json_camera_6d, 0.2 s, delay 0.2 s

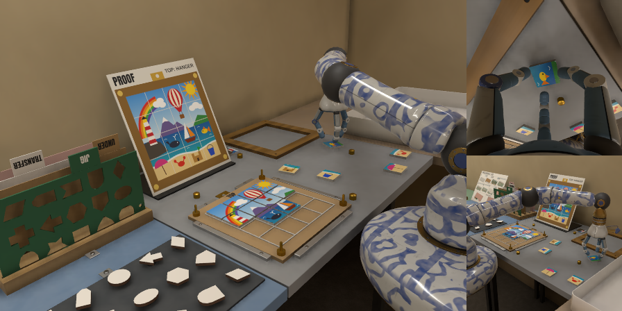R 330 -66 1358, 6 93 37, 88 13 -46, 50, tips 0 -34 146, 29 16 146, -28 17 146. Base. Camera 1321, -6 -93 -37
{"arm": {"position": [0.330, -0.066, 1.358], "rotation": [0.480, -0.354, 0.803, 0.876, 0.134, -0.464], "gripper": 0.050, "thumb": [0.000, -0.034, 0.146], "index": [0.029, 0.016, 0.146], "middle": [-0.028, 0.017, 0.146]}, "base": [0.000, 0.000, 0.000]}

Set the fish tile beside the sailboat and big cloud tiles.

{"arm": {"position": [0.330, -0.066, 1.358], "rotation": [0.479, -0.354, 0.803, 0.876, 0.134, -0.464], "gripper": 0.053, "thumb": [0.000, -0.034, 0.147], "index": [0.030, 0.017, 0.147], "middle": [-0.030, 0.017, 0.147]}, "base": [0.000, 0.000, 0.000]}
